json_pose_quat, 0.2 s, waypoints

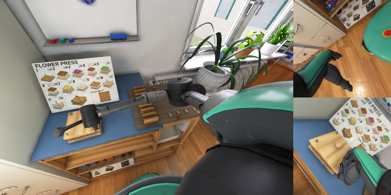R 462 16 876, 0 -1 -100, 100 7 0, 5, tips 18 32 107, 18 59 109, 7 44 64, -10 42 58, -22 41 52. L 50 374 457, -34 19 -92, -94 -2 34, 96, tips 15 12 123, 21 -106 124, 4 -106 125, -13 -107 122, -28 -104 102. Base. Head -33 43. Camera 96 -45 1369, 58 -40 -71, -54 -84 3
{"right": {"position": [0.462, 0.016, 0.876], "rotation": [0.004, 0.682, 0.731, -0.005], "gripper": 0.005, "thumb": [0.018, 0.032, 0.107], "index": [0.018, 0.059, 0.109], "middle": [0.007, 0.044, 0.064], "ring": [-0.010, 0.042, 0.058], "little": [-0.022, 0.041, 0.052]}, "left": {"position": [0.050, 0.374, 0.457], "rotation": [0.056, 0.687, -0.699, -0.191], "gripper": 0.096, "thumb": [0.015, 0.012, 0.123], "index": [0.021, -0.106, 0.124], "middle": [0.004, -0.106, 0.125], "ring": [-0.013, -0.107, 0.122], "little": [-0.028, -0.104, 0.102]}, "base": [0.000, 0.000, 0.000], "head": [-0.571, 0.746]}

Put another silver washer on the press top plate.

{"right": {"position": [0.461, 0.017, 0.871], "gripper": 0.000, "thumb": [0.017, 0.036, 0.104], "index": [0.019, 0.053, 0.105], "middle": [0.007, 0.045, 0.064], "ring": [-0.010, 0.042, 0.057], "little": [-0.021, 0.040, 0.053]}}
